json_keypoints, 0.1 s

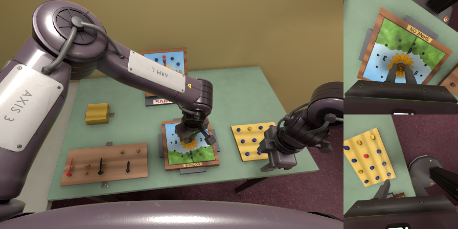R 312 -305 116, 0 0 -100, -99 13 0, 60. L 416 -72 47, 0 0 -100, -48 88 0, 22. Base. Head 0 56. Camera 126 -3 657, 56 0 -83, 0 -100 0
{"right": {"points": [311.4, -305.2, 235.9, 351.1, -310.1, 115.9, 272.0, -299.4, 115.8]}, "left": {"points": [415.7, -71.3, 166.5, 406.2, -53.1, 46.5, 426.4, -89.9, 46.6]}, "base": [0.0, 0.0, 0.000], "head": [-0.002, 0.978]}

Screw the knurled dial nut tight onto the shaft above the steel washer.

{"right": {"points": [311.5, -305.3, 235.7, 351.1, -310.2, 115.7, 272.0, -299.6, 115.7]}, "left": {"points": [415.6, -71.3, 165.9, 403.5, -48.9, 45.8, 428.6, -94.4, 46.0]}, "base": [0.1, 0.0, 0.000]}
